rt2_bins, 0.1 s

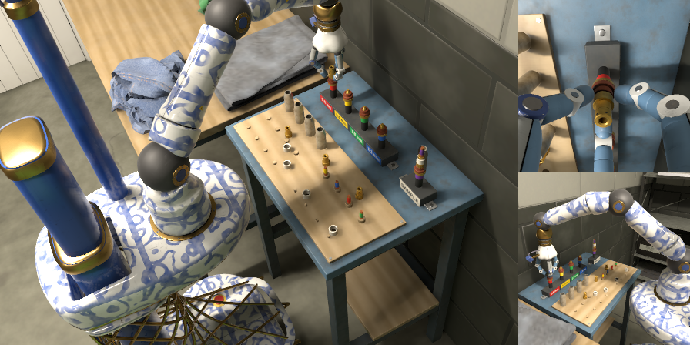R 596 213 107, 0 -1 -100, 85 -53 0, 24, tips 0 -20 147, 17 10 147, -17 10 146. Base. Camera 1 -877 1101, 19 65 -74, 89 -43 -14

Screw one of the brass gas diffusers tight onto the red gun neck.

0 128 128 128 128 128 174 212 128 128 128 128 128 128 128 128 128 128 128 128
